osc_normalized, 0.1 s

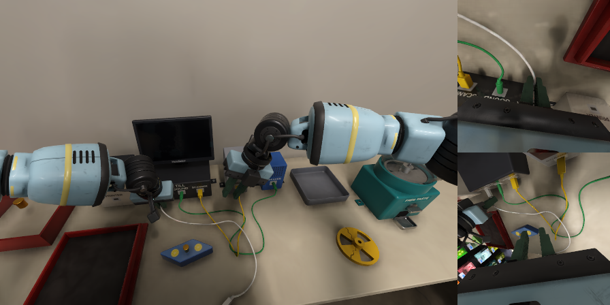R 476 -50 158, -1 42 -91, 3 -91 -42, 22. L 550 174 38, 28 1 -96, -3 100 0, 5. Base. Camera 147 -8 559, 78 -8 -62, -10 -99 0

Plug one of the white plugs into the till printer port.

[0.000, 0.000, 0.000, 0.000, 0.000, 0.000, 0.59, 0.009, 0.000, -0.001, 0.000, 0.000, 0.000, 1.00, 0.000, 0.000, 0.000]
